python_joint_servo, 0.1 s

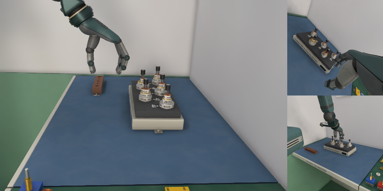R joints 17 40 126 -23 0, 526 -131 173, 0 0 -100, 95 -30 0, 55, tips 15 12 125, 24 82 125, 7 82 125. Torso joints 797. Camera 284 -807 356, 45 83 -34, 89 -46 5
arm.servo_j([0.305, 0.701, 2.193, -0.397, -0.003])
arm.gripper.move(0.055)
arm.move_thumb(0.015, 0.012, 0.125)
arm.move_index(0.024, 0.082, 0.125)
arm.move_middle(0.007, 0.082, 0.125)
torso.move(0.797)

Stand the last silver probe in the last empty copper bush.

finish()
